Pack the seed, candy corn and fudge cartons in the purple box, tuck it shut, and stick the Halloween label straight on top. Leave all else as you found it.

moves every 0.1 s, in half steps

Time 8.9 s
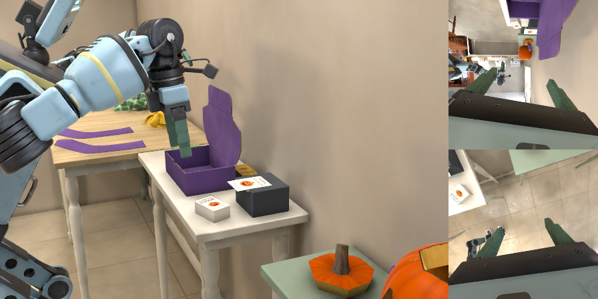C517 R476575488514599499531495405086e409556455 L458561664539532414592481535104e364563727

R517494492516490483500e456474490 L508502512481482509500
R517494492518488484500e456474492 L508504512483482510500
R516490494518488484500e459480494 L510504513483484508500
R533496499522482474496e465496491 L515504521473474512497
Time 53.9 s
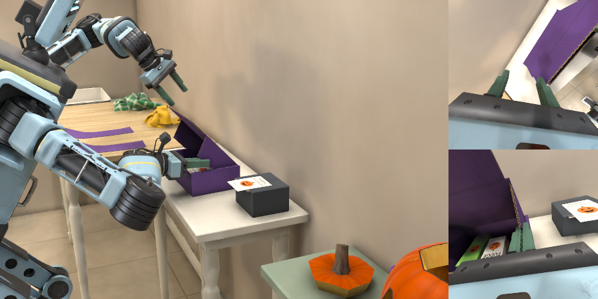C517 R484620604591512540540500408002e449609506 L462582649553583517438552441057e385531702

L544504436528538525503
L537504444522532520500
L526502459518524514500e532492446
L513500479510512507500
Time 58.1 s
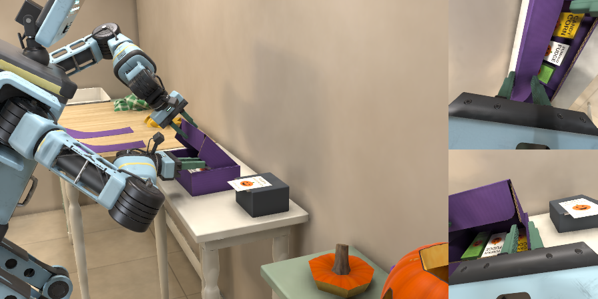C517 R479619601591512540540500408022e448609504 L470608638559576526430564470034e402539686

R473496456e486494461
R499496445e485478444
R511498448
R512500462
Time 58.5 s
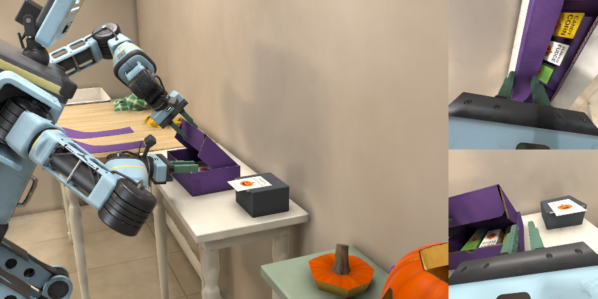C517 R476618591591512539540500408022e445606494 L470608638559576526430564469034e402539686

R507500479
hold
hold
hold
hold
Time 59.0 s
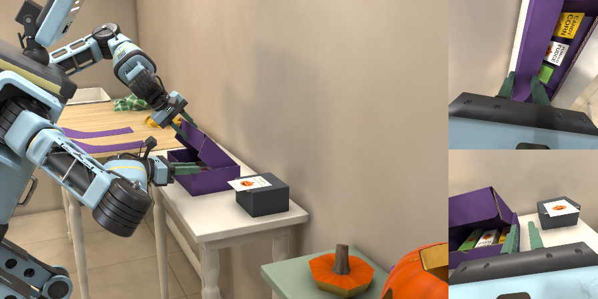C517 R477619588591512539540500408022e444605491 L470608638559576526430565469034e402539686

R511498489487492490500 L496506498499502502500
R521498476474484478503 L490512498498502504503
R526496465464478472500 L486520496498502506500
R526498463460474470500 L487528495496500509503
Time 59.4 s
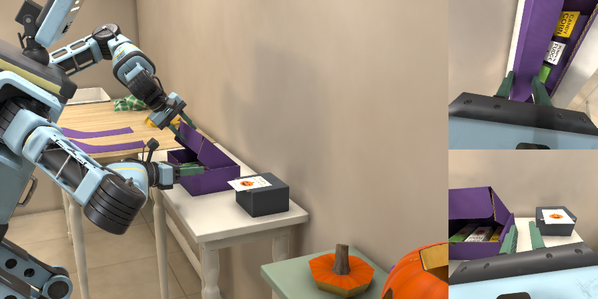C517 R480618584588508547547480414025e441598483 L469609637558578524428563470038e402540687

R528496464461474468500e470440437 L487534495495500513500
R528500464461474468504 L489536495495500513500
R528500464459474469500 L490534498495500513500
R526500463459474469500 L491532496494500515500
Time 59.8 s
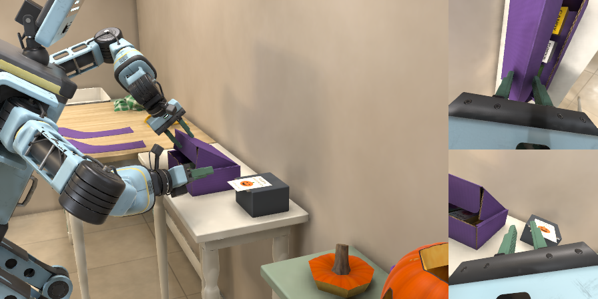C517 R486618576579504561553445436029e434587471 L466616636551583521423555468039e403543687

R526500463459474468500 L493530497495500513500
R526502465459474468503 L493528497495500513519
R526502465460474470500 L488522497491500522500
R525502467460476470500 L484516496488500529531
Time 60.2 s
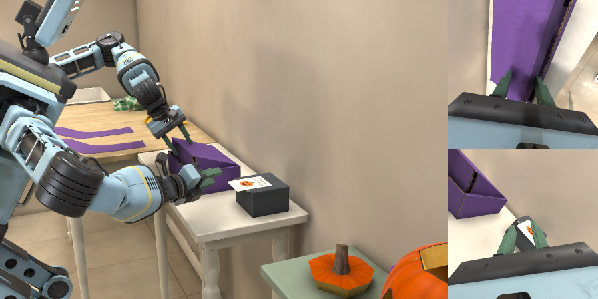C517 R491618569567508574546418467032e426580464 L463621635541589517418545465053e403547688

R524502469462476471500 L485508494488500529500
R521504470464476472500 L486504492489500526500
R519504471469480476500 L488512493492500518500e503506497
R516504477474484480503 L491520496
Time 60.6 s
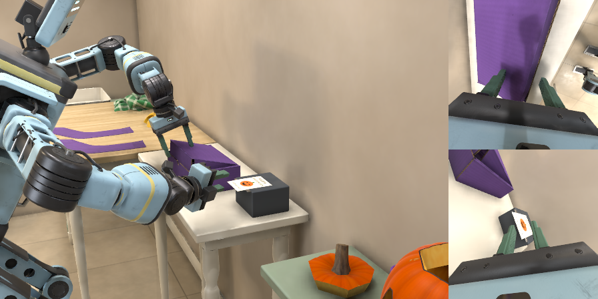C517 R496618563557516581531405497032e423577461 L461622634525596511411527463070e404549689

R514502482479488482500 L494524498
R509500489487494490500 L494534498
L494544498
R502502501500498500500 L494552498
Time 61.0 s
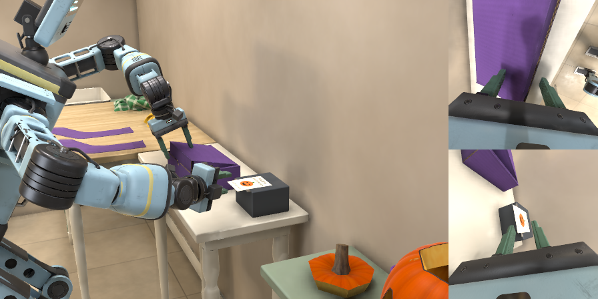C517 R497618560554520582523403508035e422576461 L461623634528595512412530462071e404549689

L494558500
R506504502500500500500 L494558500
L494552500
L494534500492500518500
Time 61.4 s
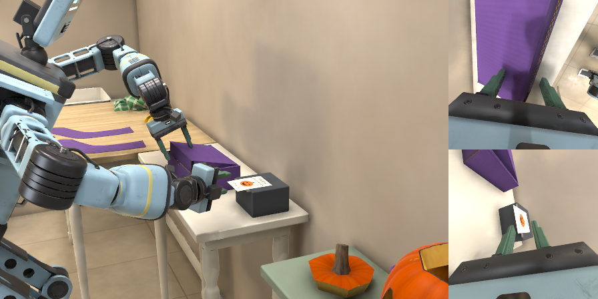C517 R497618560553519582522403508035e422576461 L461623634531594513414534463072e404549688

L496514498492494518494
L505492498490478518500
L513474499487462514494e507494483
L523470501487452510500e509492478
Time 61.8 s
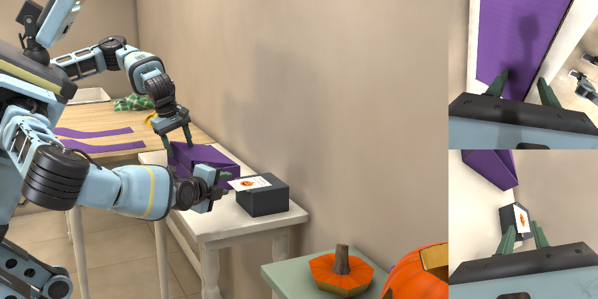C517 R498619560553520582523403508035e422576461 L463621634523597512418526448061e405549687

L530474502486446507496e513498475
L532484501489444506500
L532486501490444504495
L530486500490446502500
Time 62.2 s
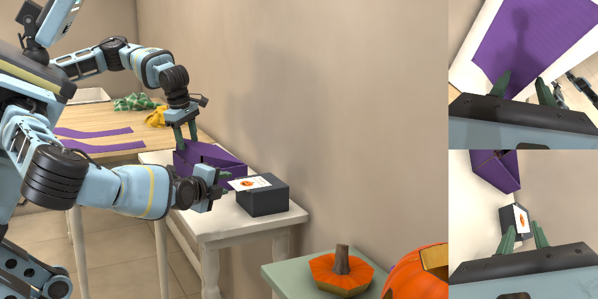C517 R498619560553519582523403508035e422576461 L469616634513599511445517418053e408549681

L532486502490446502495
L532488501490446502500e512504471
L532488501490444502495e511500468
L532486501490444502500
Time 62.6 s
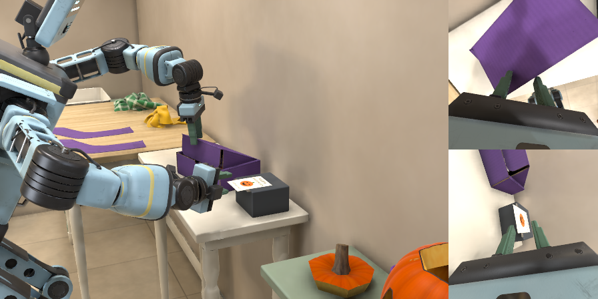C517 R498619560553519582523403508035e422576461 L476613634507599508481510402044e410550675

L532486501490444504494
L532486501490444504500
L535488500490444502495
L539494501492448499500
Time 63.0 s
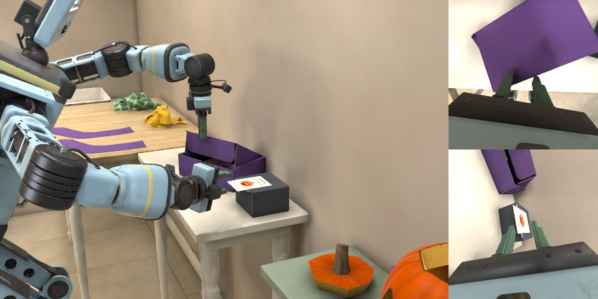C517 R497618560553519582522403508035e422576461 L480608633499600503518503402040e413552667

L542502509494454498500
L538512518496466494500
L535520519499472491505
L534524521
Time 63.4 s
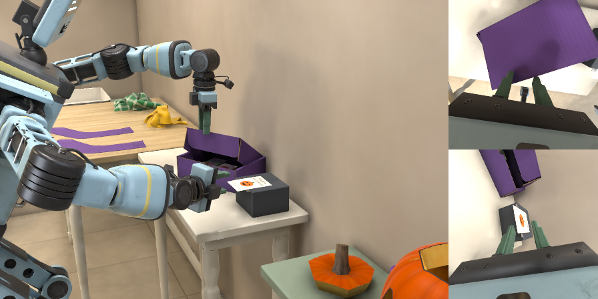C517 R497618560553519582522403508035e422576461 L481605631495600499530501405040e414553661

hold
hold
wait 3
R511508505
R516510504
